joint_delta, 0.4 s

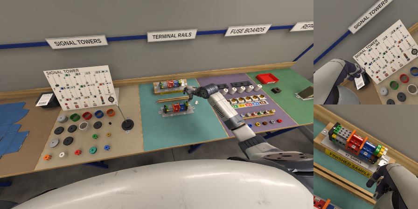R joints 15 38 -17 96 38 -58 21, 580 -297 101, 6 19 -98, 100 1 6, 41, tips 15 7 121, 15 82 118, 6 43 74, -10 40 66, -22 39 60. L joints -44 83 90 108 92 -99 12, 376 507 521, 0 0 -100, -100 0 0, 96, tips 15 12 123, 21 -106 124, 4 -106 125, -13 -107 122, -28 -104 102. Torso joints 821. Base. Head -9 54. Camera 119 -10 703, 58 -9 -81, -15 -99 0

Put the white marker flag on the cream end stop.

R504487509532333408620461t501522484i502484487m500500499r500500499l500500498 L500502499499500501501500 E501500
